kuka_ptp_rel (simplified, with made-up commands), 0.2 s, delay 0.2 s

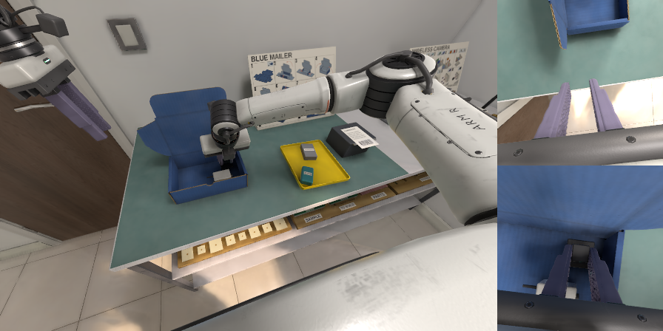R joints 95 22 -106 95 -111 69 80, 558 -66 890, 41 1 -91, 0 -100 -1, 25. L joints 108 31 -97 57 -70 97 -62, 582 230 1069, -1 -14 -99, -100 0 1, 30. Torso joints 358. Base. Head -17 49. Camera 145 -23 1324, 63 -20 -75, -30 -95 0

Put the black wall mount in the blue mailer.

R: PTP_REL {A1 -0.05, A2 -0.06, A3 -0.05, A4 -0.05, A5 -0.09, A6 0.13, A7 0.17}
R: GRIP(39.6)
L: PTP_REL {A1 0.03, A2 0.00, A3 0.01, A4 0.06, A5 0.00, A6 0.01, A7 0.06}
